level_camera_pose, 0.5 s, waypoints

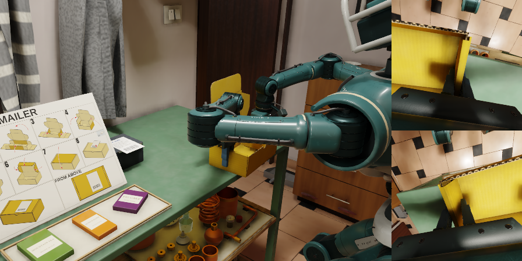R 260 553 1258, 3 100 4, -64 5 -77, 20. L 117 566 1095, -1 100 1, -66 0 -75, 11. Base. Camera 1359, 1 38 92, 100 -2 0
R565638565503600504436505423020 L529641524499600501434500425011 B500500500

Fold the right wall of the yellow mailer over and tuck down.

R566640566500600499435500424005 L530643523500600500434500425009
